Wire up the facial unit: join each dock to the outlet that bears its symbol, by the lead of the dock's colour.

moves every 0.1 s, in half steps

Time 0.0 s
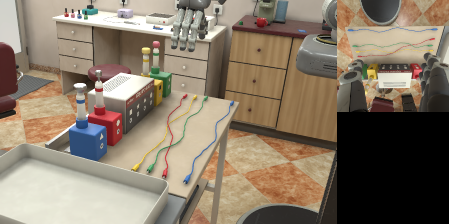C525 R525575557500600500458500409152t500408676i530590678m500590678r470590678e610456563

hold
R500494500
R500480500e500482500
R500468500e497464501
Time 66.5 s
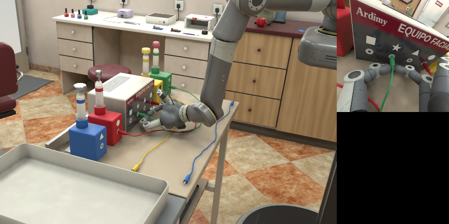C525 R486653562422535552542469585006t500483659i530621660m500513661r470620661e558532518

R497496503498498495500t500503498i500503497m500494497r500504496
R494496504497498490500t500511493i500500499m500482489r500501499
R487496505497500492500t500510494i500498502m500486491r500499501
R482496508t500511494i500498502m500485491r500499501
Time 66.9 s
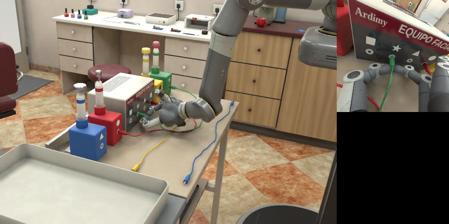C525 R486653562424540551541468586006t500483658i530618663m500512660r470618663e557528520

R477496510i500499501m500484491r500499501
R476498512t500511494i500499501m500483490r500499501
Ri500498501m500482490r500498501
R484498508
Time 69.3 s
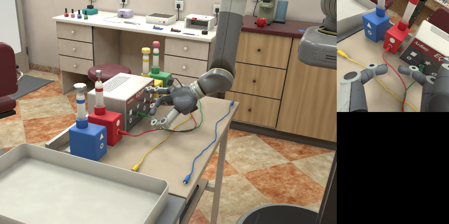C525 R492639528421561501484478596023t500476658i530625657m500522660r470622659e562500530

R494498394494452483500
R492504393495454481500e502486516
R488514396497456481500e497500514
R484526403500460483500e488518514
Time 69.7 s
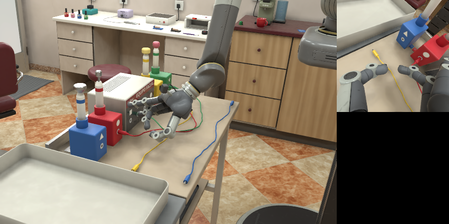C525 R490640507432569478454483587023t500476658i530625657m500522660r470622659e562497533

R482536422502466486500e481534514
R484540439500474489500
R488538454499482491500
R491530470500488496500
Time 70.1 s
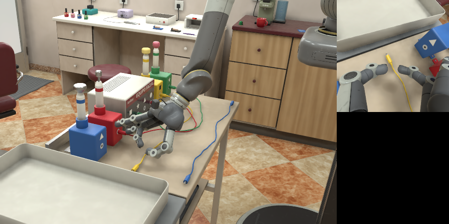C525 R487649491444575466436487576023t500476658i530625657m500522660r470622659e558505535

R493518484
hold
hold
hold
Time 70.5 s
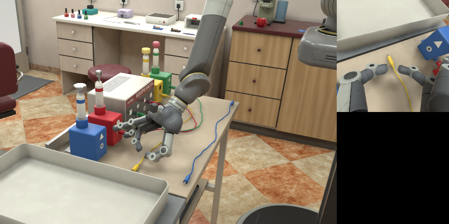C525 R486651490445575465435487575023t500476658i530625657m500522660r470622659e557507535

R500500500501500498500
hold
hold
hold
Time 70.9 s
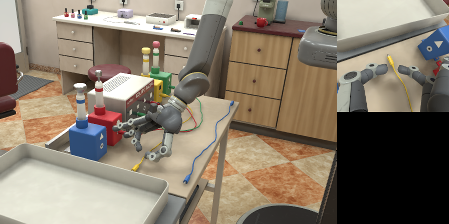C525 R486651490445576465435488575023t500476658i530625657m500522660r470622659e557507535

R490514492499502502500
R482530482499506502500
R482538482500506500500
R487536488500504500500t500504500m500496500r500502498
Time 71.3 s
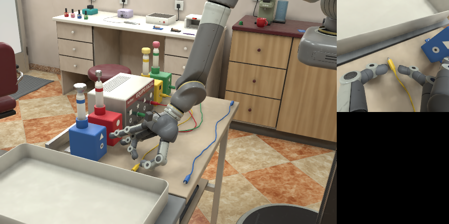C525 R483657487444576466437488577023t500476658i530625657m500522660r470622659e556513531

R495530496t500505500m500495500
R498524499
R498512499t500504500m500495500r500503497
Rm500495500
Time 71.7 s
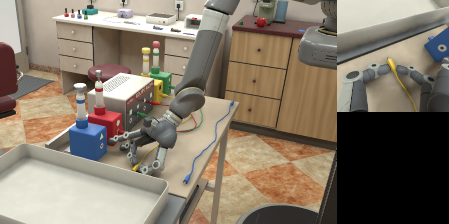C525 R482661486444575466438488577013t500480657i530625657m500517660r470621660e555518530

Rt500503500m500495500
Rt500501499i500499500m500496498
Ri500498502r500501499
Rt500503499i500498502m500495498
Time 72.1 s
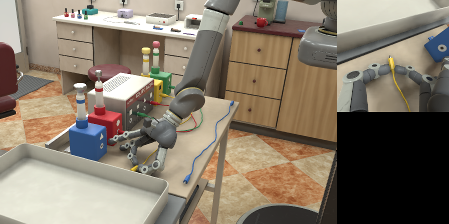C525 R482661486444575467438487577008t500482657i530624658m500513659r470621660e555518530

Ri500496504m500496499
Ri500497502r500500499
Rt500504498i500498502m500495498r500499500
hold
